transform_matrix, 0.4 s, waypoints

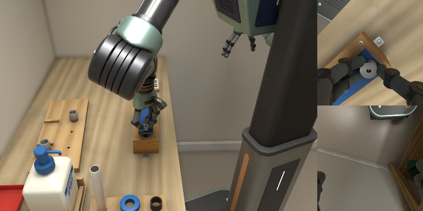R 394 -212 188, 0 0 -100, 0 100 0, 126, tips 0 -75 146, 12 74 147, -12 74 147. L 143 329 116, 0 0 -100, -44 90 0, 16, tips 0 17 146, 12 -15 146, -12 -18 147. Base. Camera -568 579 751, 74 -31 -59, -38 -93 1
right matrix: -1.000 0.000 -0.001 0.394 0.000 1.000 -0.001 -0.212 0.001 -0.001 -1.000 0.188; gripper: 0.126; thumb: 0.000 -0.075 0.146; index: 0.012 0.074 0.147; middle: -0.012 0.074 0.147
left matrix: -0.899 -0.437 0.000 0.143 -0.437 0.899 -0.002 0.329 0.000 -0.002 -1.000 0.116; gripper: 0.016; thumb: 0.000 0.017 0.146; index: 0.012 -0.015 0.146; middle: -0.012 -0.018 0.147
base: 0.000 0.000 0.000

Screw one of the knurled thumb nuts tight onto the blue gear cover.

right matrix: -1.000 0.000 -0.003 0.395 0.000 1.000 -0.001 -0.211 0.003 -0.001 -1.000 0.188
left matrix: -0.883 0.469 0.002 0.147 0.469 0.883 0.005 0.330 0.000 0.005 -1.000 0.116; gripper: 0.001; thumb: 0.000 0.005 0.141; index: 0.012 -0.009 0.144; middle: -0.012 -0.010 0.144
